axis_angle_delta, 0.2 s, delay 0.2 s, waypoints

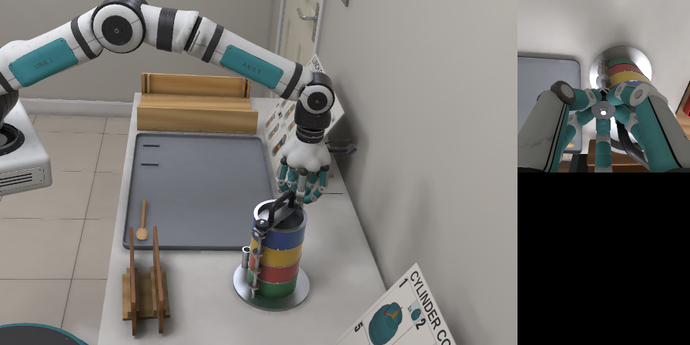R 646 -363 219, -1 0 -100, -96 -28 1, 19, tips 0 -18 145, 17 -5 146, 11 13 146, -11 13 146, -18 -5 146. Base. Camera -69 -1286 997, 46 71 -53, 87 -49 9

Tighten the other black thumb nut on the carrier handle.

position: 0.0 0.0 0.2; rotation: 0.05 -0.66 -0.75 0.7; gripper: 2.1; thumb: 0.0 -0.1 0.0; index: 0.1 0.0 0.0; middle: 0.1 0.0 0.0; ring: 0.0 0.1 0.0; little: 0.0 0.1 0.0
base: 0.0 0.0 0.0
